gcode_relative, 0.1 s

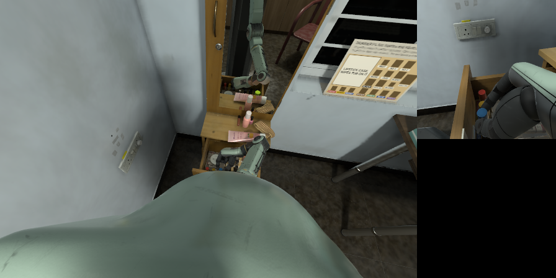R 446 31 101, -61 21 -76, 32 95 1, 5, tips 20 39 148, 21 73 150, 8 54 77, -13 52 68. Base. Camera 96 16 1005, 50 13 -86, 25 -97 0

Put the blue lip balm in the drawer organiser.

G91 G1 X0.0 Y0.0 Z-1.1 A0.0 B0.0 C0.0 S0.0
